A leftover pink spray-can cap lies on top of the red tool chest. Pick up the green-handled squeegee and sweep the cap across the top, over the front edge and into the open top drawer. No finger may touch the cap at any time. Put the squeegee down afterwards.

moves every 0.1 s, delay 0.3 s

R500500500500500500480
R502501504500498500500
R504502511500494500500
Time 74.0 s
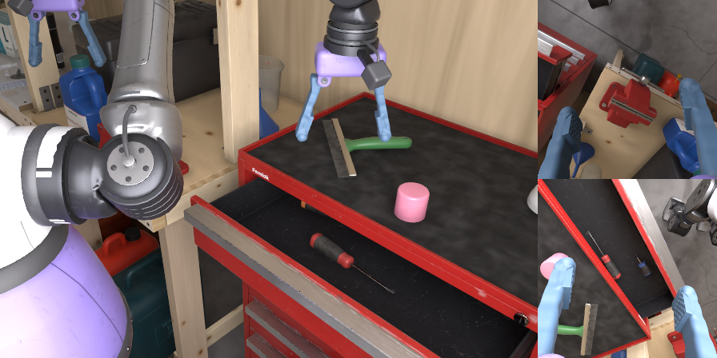C533 R524588408500600500400500501100e456537449 L409583467500600500400500501100e331535450

R507503521500489500500
R512505531500484500500
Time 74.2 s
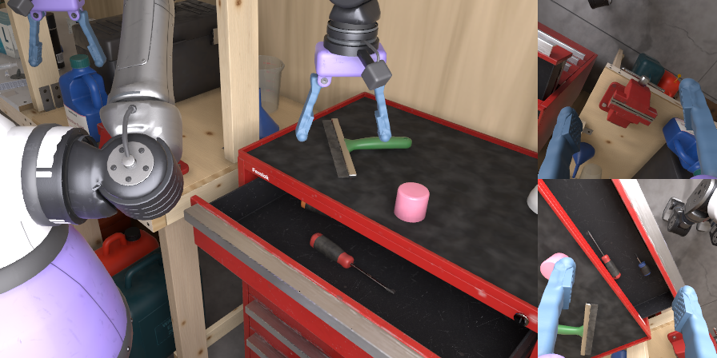C533 R525588408500600500400500500099e456537449 L409583467500600500400500501100e331535450

R516507541500479500500
R518508549500475500500e501503502
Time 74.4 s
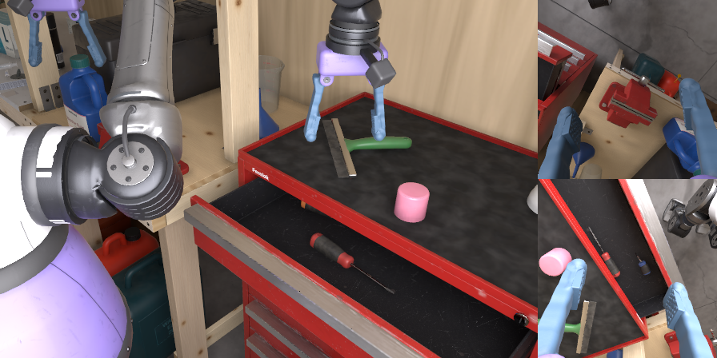C533 R526589413500600500400500492080e456538450 L409583467500600500400500501100e331535450

R519509553501472500500e504502501
R520508554501471500500e508503502
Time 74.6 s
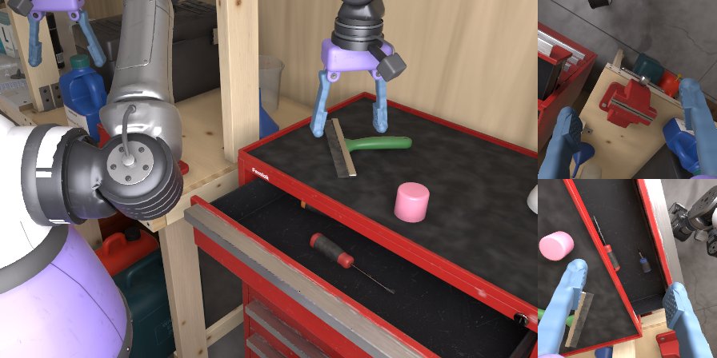C533 R530590421500600499403499477080e456539451 L409583467500600500400500501100e331535450

R521508554501472499500e512504504
R521509554501472499500e515505504
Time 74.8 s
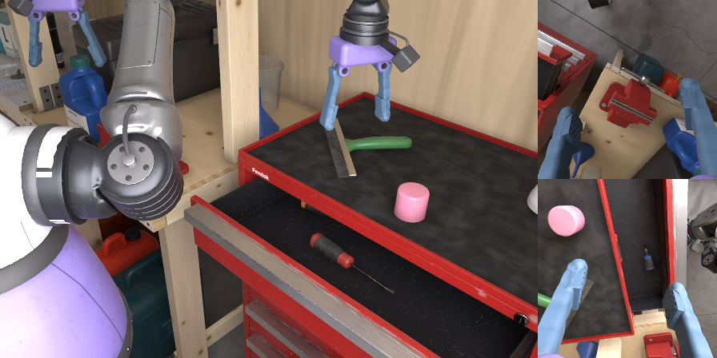C533 R534592433499600499410499456080e457540451 L409583467500600500400500501100e331535450

R520509554501472500500e519506503
R520509554501472500500
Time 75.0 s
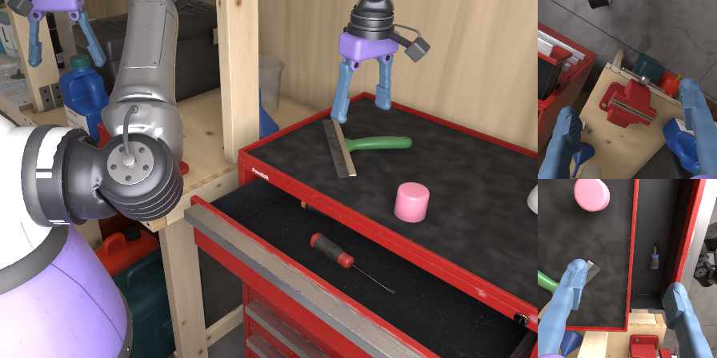C533 R539594445500600499422499438080e459541452 L409583467500600500400500501100e331535450

R521509554501472500500
R521509554501472500500
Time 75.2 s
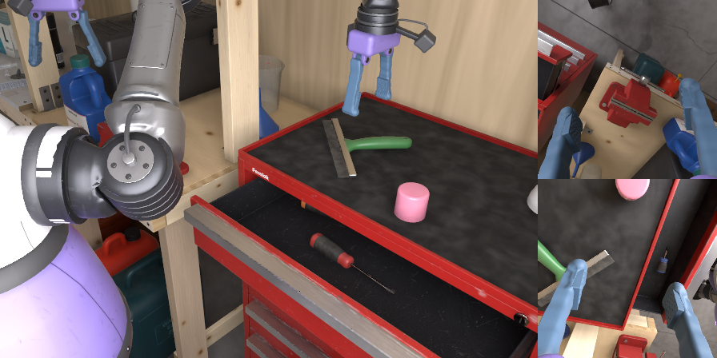C533 R543596457499600499437499423080e464542453 L409583467500600500400500501100e331535450

R520513553502472499500
R519518550502474499500
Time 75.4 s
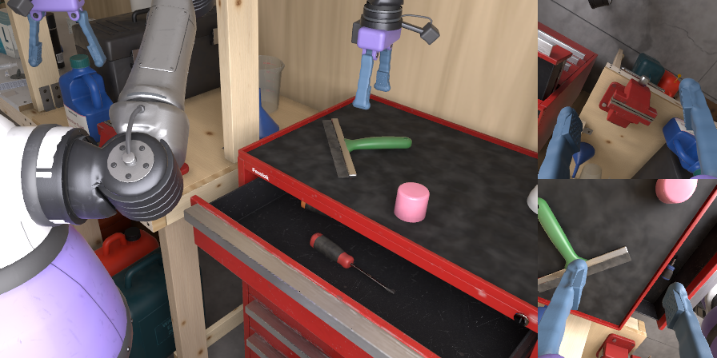C533 R548598469499600499455498411080e470545454 L409583467500600500400500501100e331535450

R516525541501478499500
R513532530501484500500
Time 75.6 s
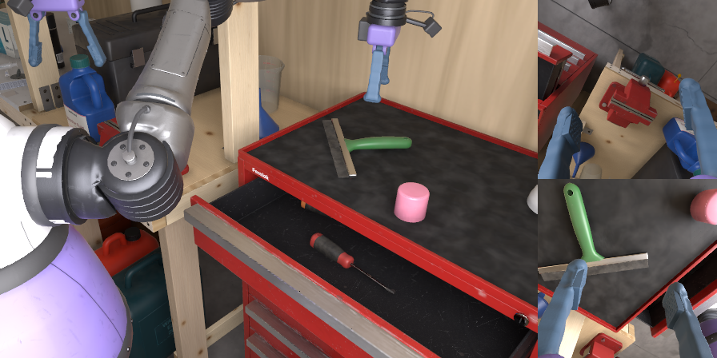C533 R552601481499600499475499403080e477549455 L409583467500600500400500501100e331535450

R509536520501490500500
R505538512501494499500
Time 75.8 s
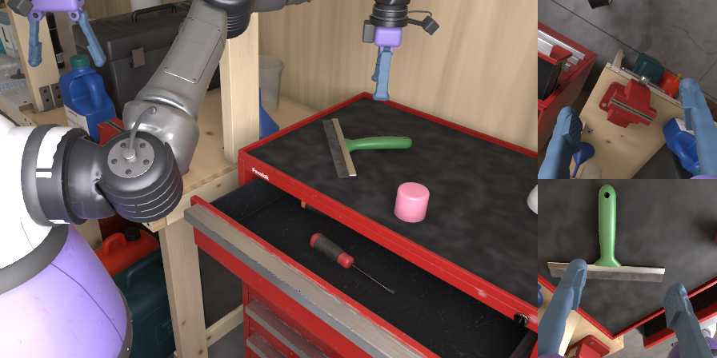C533 R556606490500600499492499400080e484555456 L409583467500600500400500501100e331535450

R502532505501497499500
R501523501
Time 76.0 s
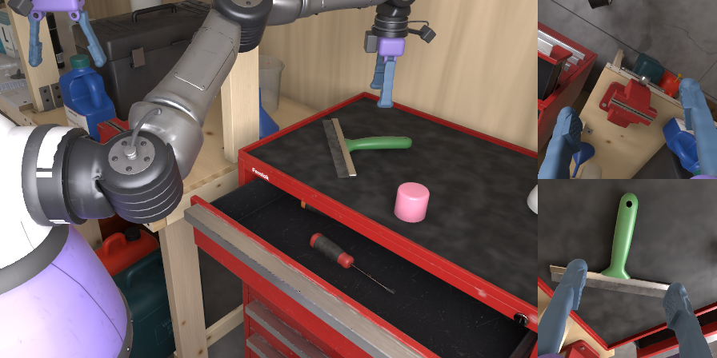C533 R558614495499600499501499400080e488560457 L409583467500600500400500501100e331535450

R501513500
hold
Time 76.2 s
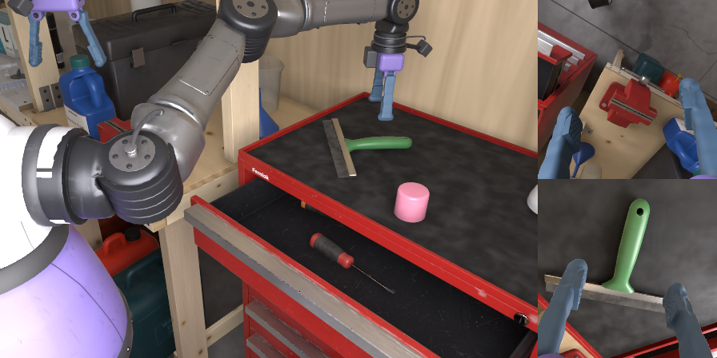C533 R558622496500600499503499400080e488564458 L409583468500600500400500501100e331535450

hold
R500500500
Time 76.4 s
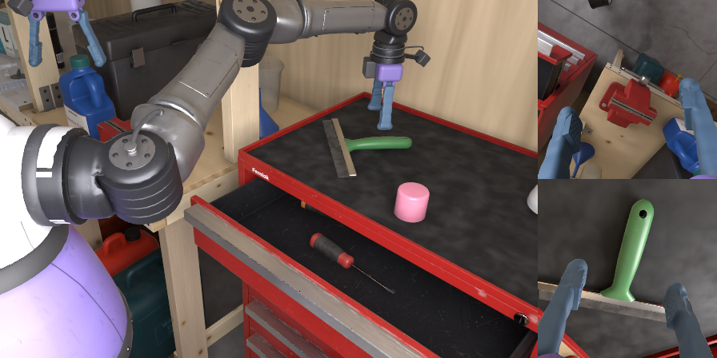C533 R558625497500600500504500400080e488565459 L409583467500600500400500501100e331535450

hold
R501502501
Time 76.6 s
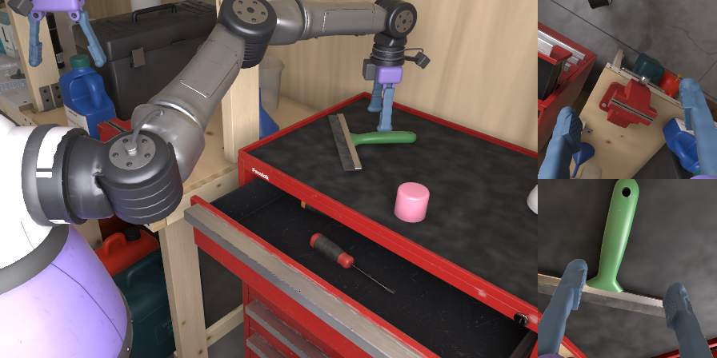C533 R559625497500600500504500400080e488565459 L409583467500600500400500501100e331535450

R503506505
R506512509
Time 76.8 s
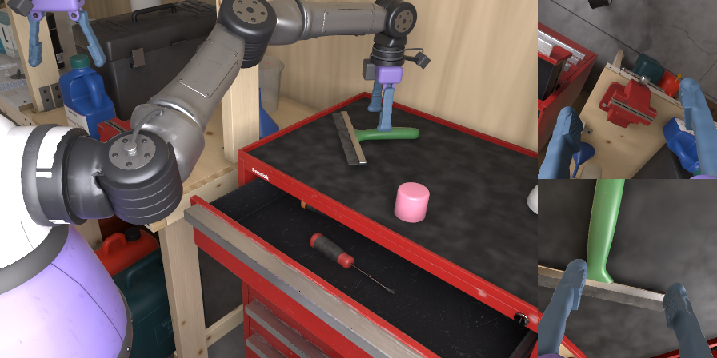C533 R559625497500600500503500400080e488565459 L409583467500600500400500501100e331535450

R509519513
R509522514
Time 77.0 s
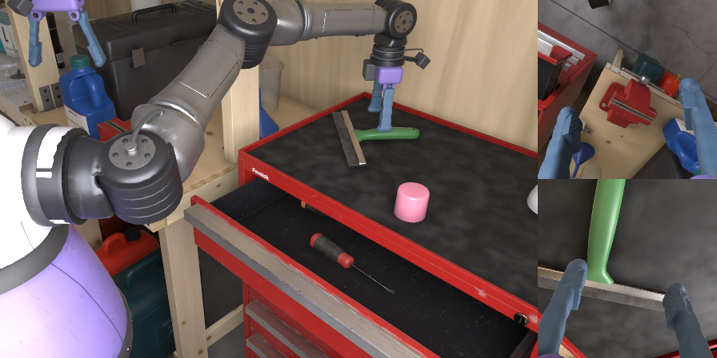C533 R559626498500600500503500400080e489566459 L409583467500600500400500501100e331535450

R507520511
R504516506501500500500
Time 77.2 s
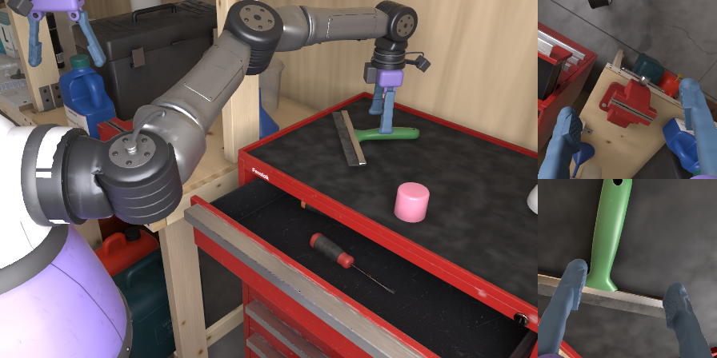C533 R561630500500600499504499400080e493571458 L409583467500600500400500501100e331535450

R501514502
R500511501
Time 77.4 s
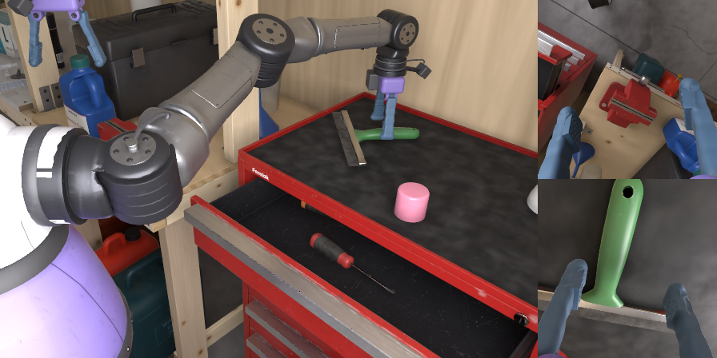C533 R563635503500600499504499400080e497575457 L409583467500600500400500501100e331535450

R500506500
hold
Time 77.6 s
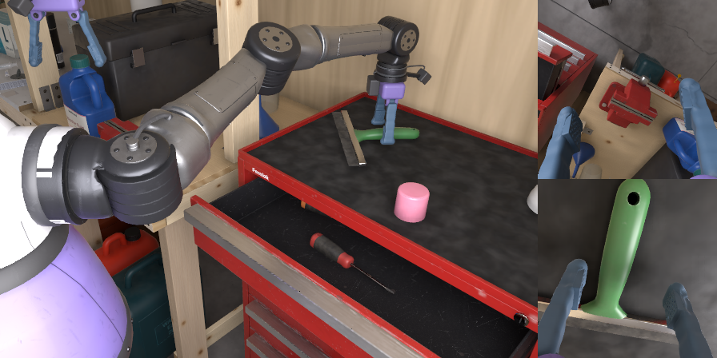C533 R563638503500600500503500400080e498577457 L409583467500600500400500501100e331535450

hold
R500499501500500500460
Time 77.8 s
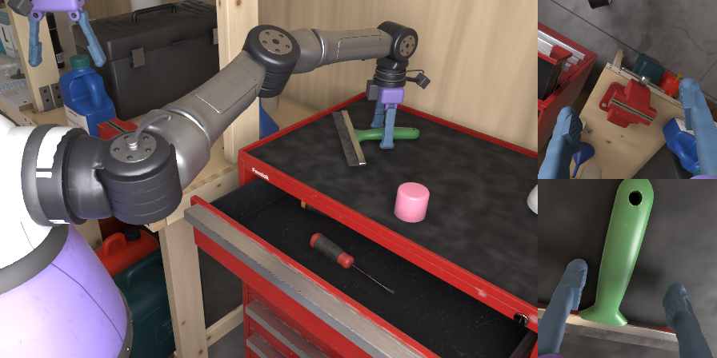C533 R563640503500600500503500400080e498578457 L409583467500600500400500501100e331535450

R500500501500500500460
R500500500500500500460
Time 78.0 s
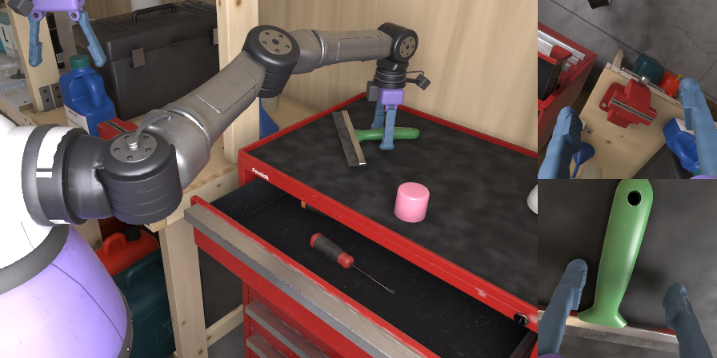C533 R563640503500600500503500400080e498578457 L409583467500600500400500501100e331535450

R500500499500500500460
R500500500500500500460
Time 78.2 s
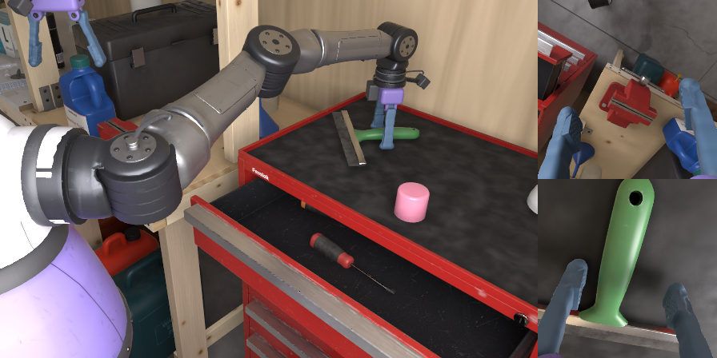C533 R563640504500600500503500400078e498578457 L409583467500600500400500501100e331535450

R500500500500500500460
hold
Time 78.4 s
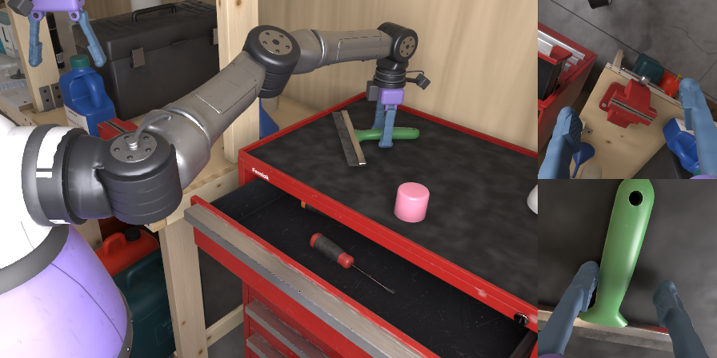C533 R563640503500600500503500400040e498578457 L409583467500600500400500501100e331535450

hold
hold
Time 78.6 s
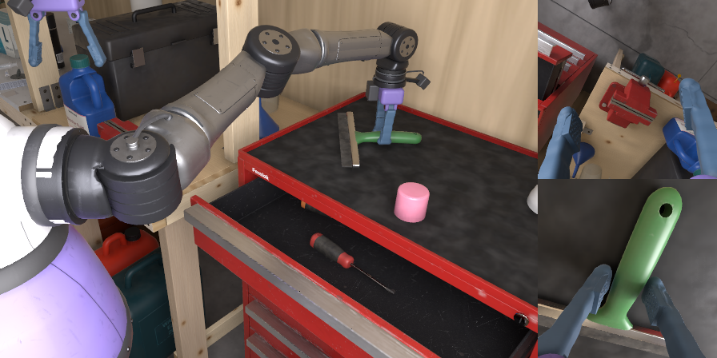C533 R563640503500600500503500400029e498578457 L409583467500600500400500501100e331535450

hold
R501494500
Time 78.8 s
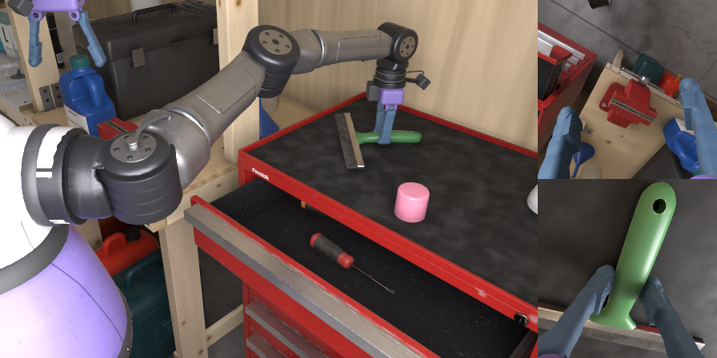C533 R563640503500600500503500400028e498578457 L409583467500600500400500501100e331535450

R502487499500499500500
R509483492500493499500
R517483483500485499500
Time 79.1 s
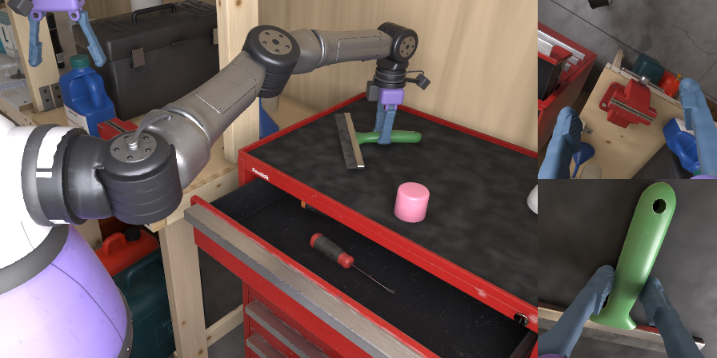C533 R563639503500600500503500400028e498578457 L409583467500600500400500501100e331535450

R525492474501479499500
R531500467501475499500e514491488
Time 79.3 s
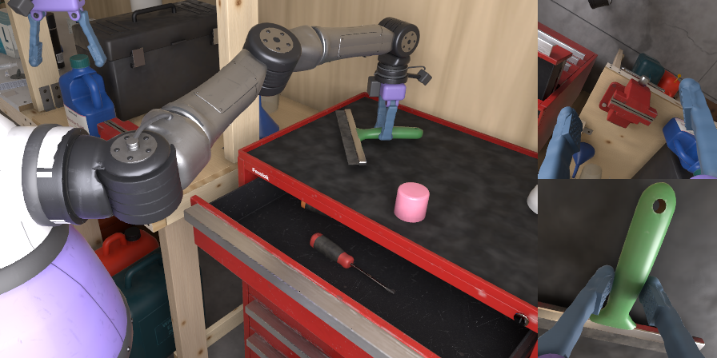C533 R565635502501600500508500400028e499576456 L409583468500600500400500501100e331535450

R530503462500477498500e513489489
R527502460500480498500
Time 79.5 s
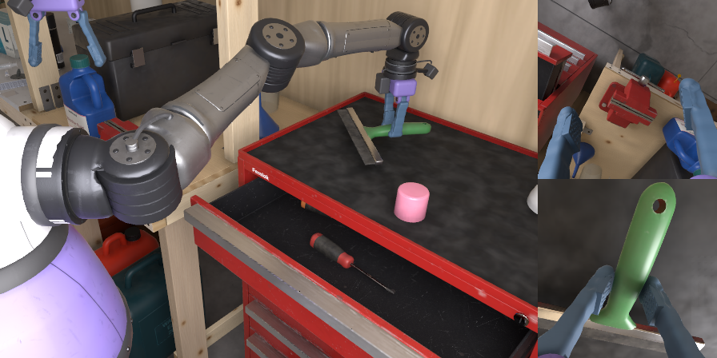C533 R570633497501600501524501403028e501574454 L409583467500600500400500501100e331535450

R524501458500482499500
R523502458500484499500
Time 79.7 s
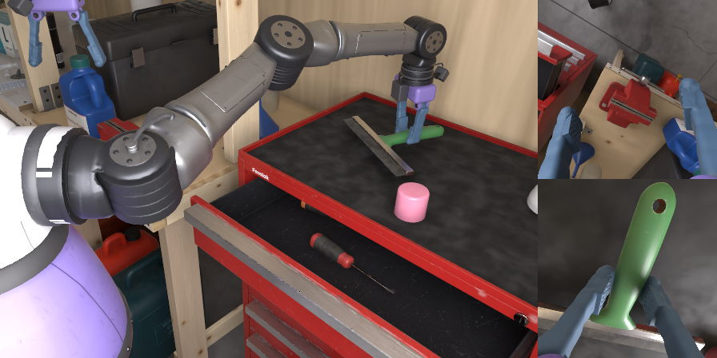C533 R577634488502600502541500409028e504571452 L409583467500600500400500501100e331535450

R520502462501487499500
R517501468501489499500
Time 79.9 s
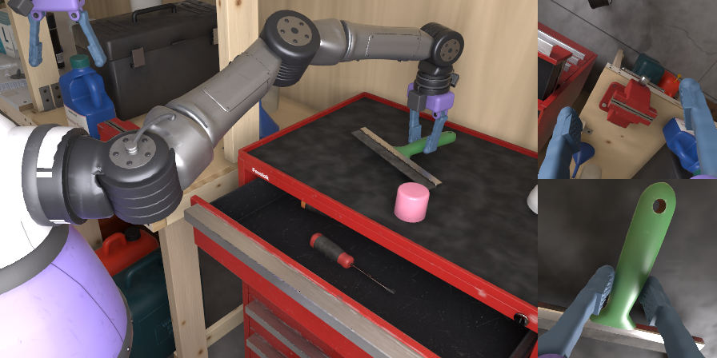C533 R582634479503600502554500416028e506569449 L409583467500600500400500501100e331535450

R512500477500491499500
R508500485499495500500
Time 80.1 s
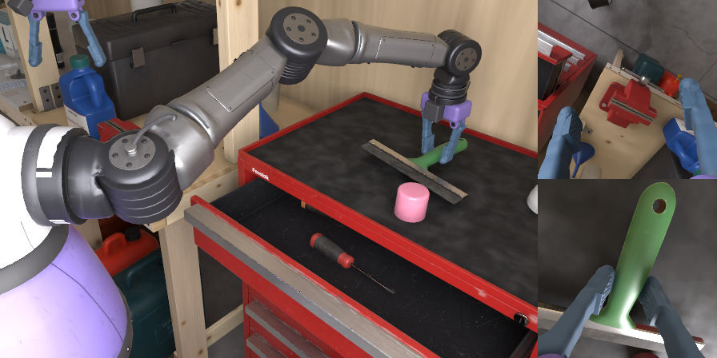C533 R587635470503600504562501422028e509567447 L409583467500600500400500501100e331535450

R504500493499498500500
R501500498
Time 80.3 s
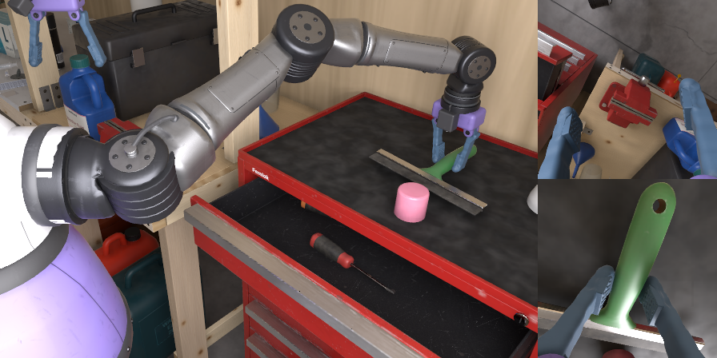C533 R590635464504600504568501427028e511566444 L409583467500600500400500501100e331535450

hold
hold
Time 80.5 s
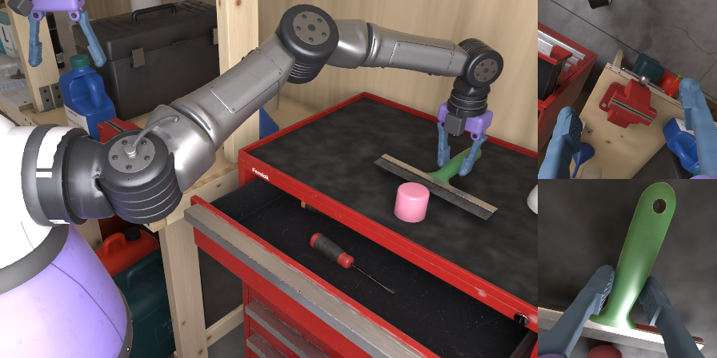C533 R591635463504600504569500428028e512566444 L409583467500600500400500501100e331535450

R495500496500499500500
R491500491
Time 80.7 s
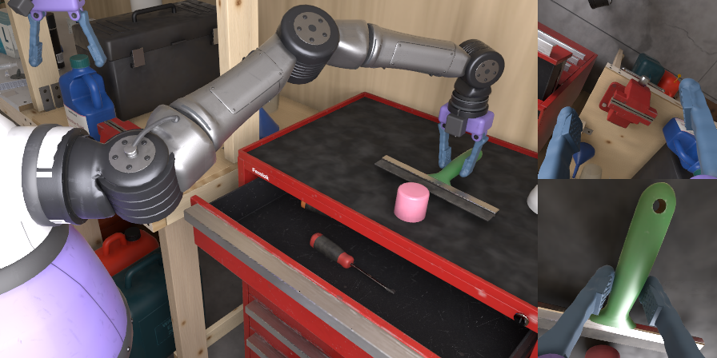C533 R591635463504600504569500428028e512566444 L409583467500600500400500501100e331535450

R487499487500499500500
R485499485
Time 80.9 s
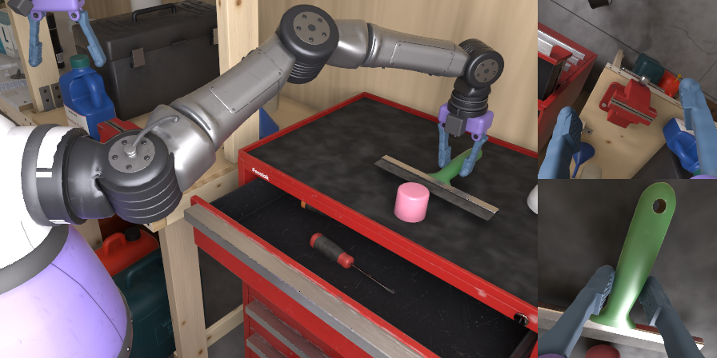C533 R590635462504600504570500428028e511565444 L409583467500600500400500501100e331535450

R485499485499499501500
R484500485499498501500
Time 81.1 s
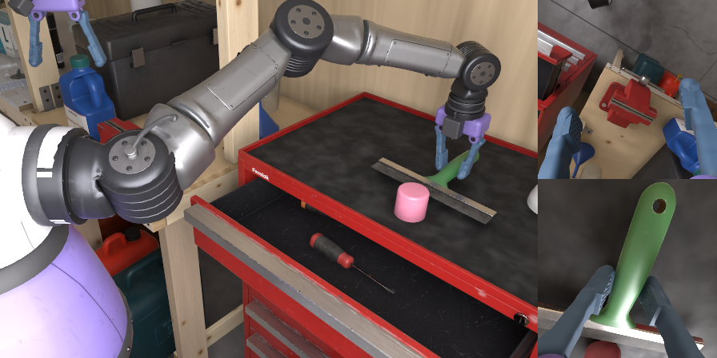C533 R587635459504600504570500429028e508562445 L409583467500600500400500501100e331535450

R485500485
R485500485499499501500
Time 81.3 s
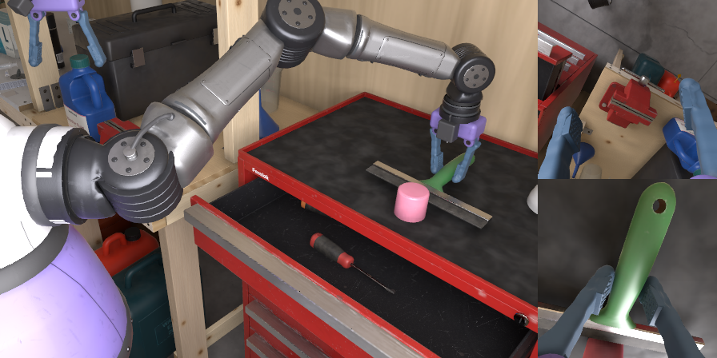C533 R584635456504600504571500429028e505559446 L409583467500600500400500501100e331535450

R487500486499499501500
R489499489500499500500
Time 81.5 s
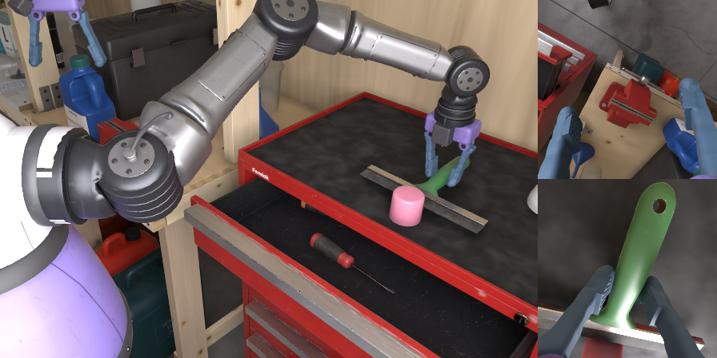C533 R580635452504600504572500430028e502556447 L409583467500600500400500501100e331535450

R493494493501499499500
R495490495501500499500
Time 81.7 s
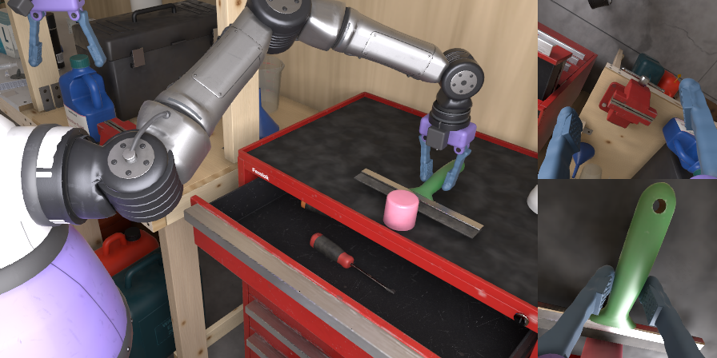C533 R577635449503600503572500431028e500554447 L409583467500600500400500501100e331535450

R494488494502501498500
R493487493503501498500
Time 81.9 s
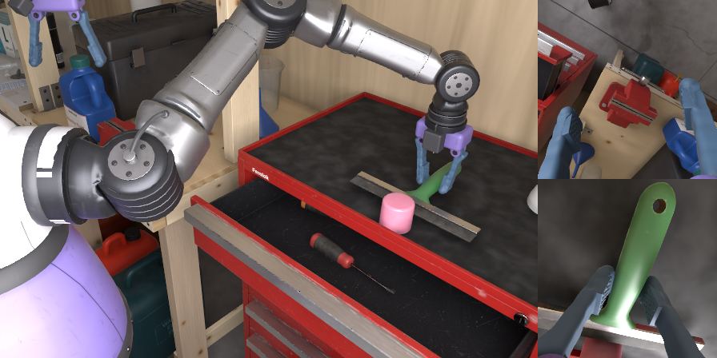C533 R576634448504600504573500432028e498552447 L410583468500600500400500501100e331535450

R492488492503500498500
R492489492503500498500
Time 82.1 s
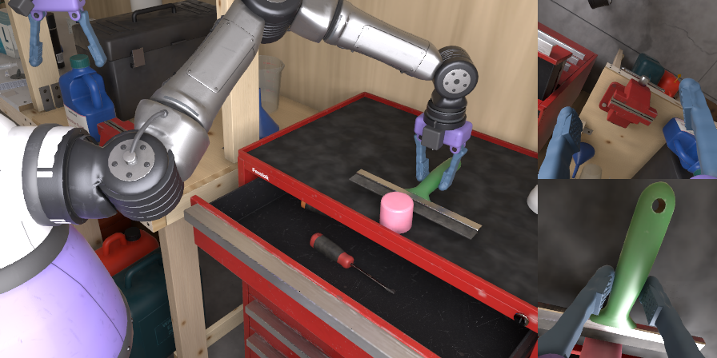C533 R575632447506600506573500432028e496549446 L410583468500600500400500501100e331535450

R492490492503500497500
R492491492503501497500
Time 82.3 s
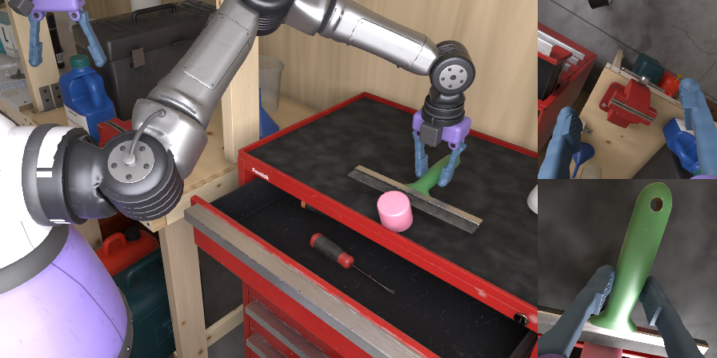C533 R574629446508599508573500432028e494546446 L409583467500600500400500501100e331535450

R491492491503501497500
R490494491504500497500
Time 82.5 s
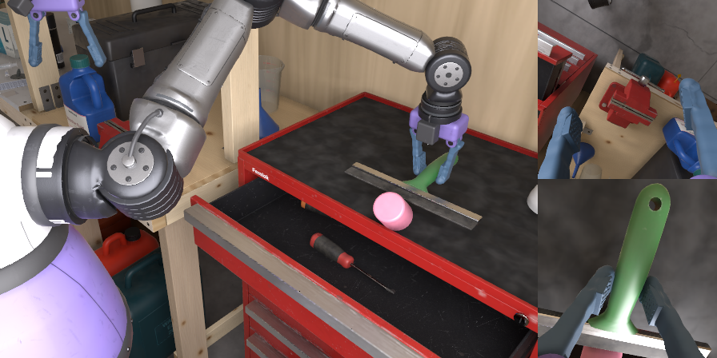C533 R572626444510599511573500432028e492543445 L409583467500600500400500501100e331535450

R490496490504500497500
R490496490503500497500
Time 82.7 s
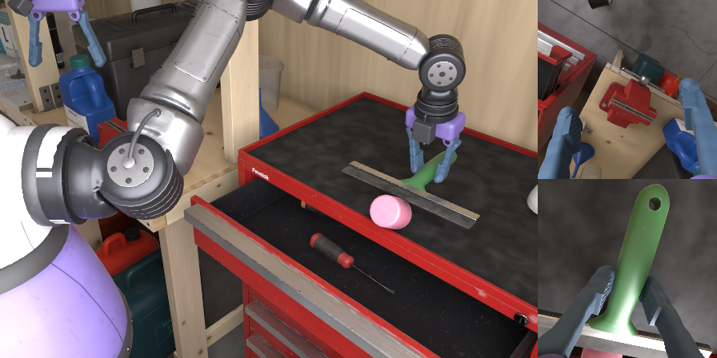C533 R570625442512598513573500431028e489540444 L409583467500600500400500501100e331535450

R490497490502500498500
R490498490501500499500
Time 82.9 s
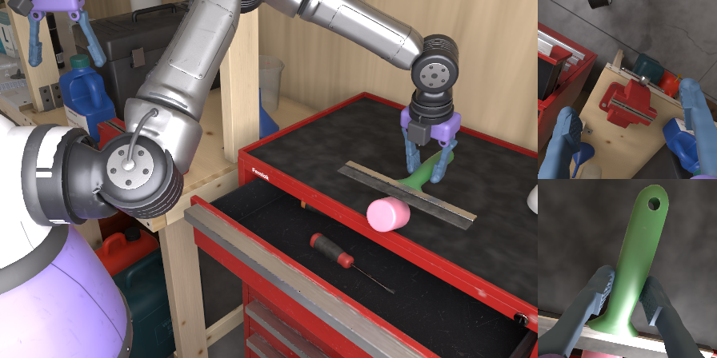C533 R568624440515598516573500431028e487537442 L409583467500600500400500501100e331535450

R490495491e493489492
R491493492e493490493
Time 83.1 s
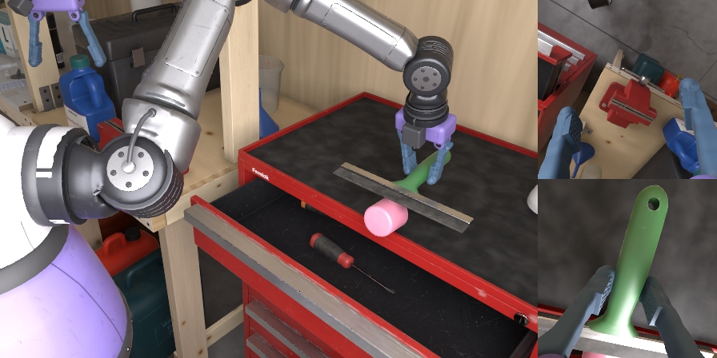C533 R565623437517597517573500431028e485535440 L409583467500600500400500501100e331535450

R494490494500500500500e493494496
R496489496e494496498
